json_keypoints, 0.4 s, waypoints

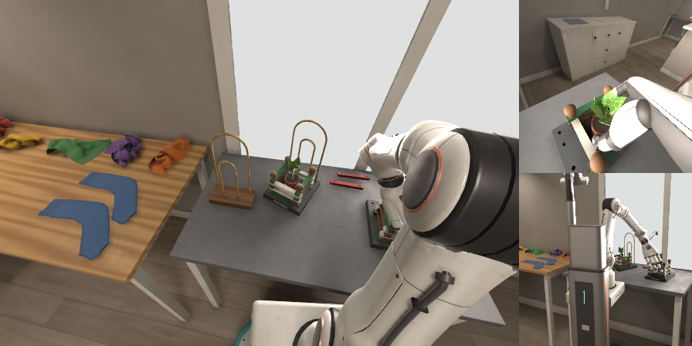R 420 -312 100, 24 -37 -90, -92 -38 -9, 109, tips 20 22 177, 29 106 179, 6 198 162, -23 190 154, -50 167 130. Base. Camera 23 159 689, 71 3 -70, 4 -100 0
{"arm": {"points": [391.5, -267.7, 208.3, 479.4, -287.2, 106.0, 360.6, -336.1, 94.6], "thumb": [19.5, 21.6, 177.0], "index": [29.4, 105.9, 178.9], "middle": [6.3, 197.9, 162.4], "ring": [-22.8, 189.6, 153.8], "little": [-49.7, 167.2, 130.4]}, "base": [0.0, 0.0, 0.000]}

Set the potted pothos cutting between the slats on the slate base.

{"arm": {"points": [384.3, -263.9, 229.9, 475.2, -282.9, 128.3, 350.4, -332.3, 115.4], "thumb": [20.3, 18.6, 177.2], "index": [30.9, 110.2, 178.3], "middle": [6.3, 197.3, 162.6], "ring": [-22.8, 189.1, 154.0]}}
